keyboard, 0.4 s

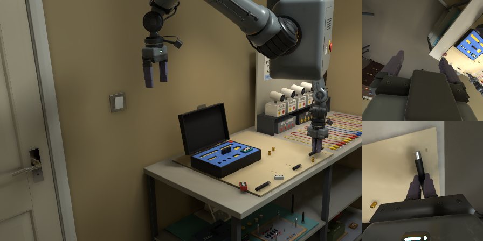R 675 753 1839, 0 100 0, 66 0 -75, 15. L -98 258 1334, 0 100 0, 44 0 90, 94. Base. Camera 803, -1 29 96, 100 4 0

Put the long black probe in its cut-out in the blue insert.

R> a89 r23 s6 x8
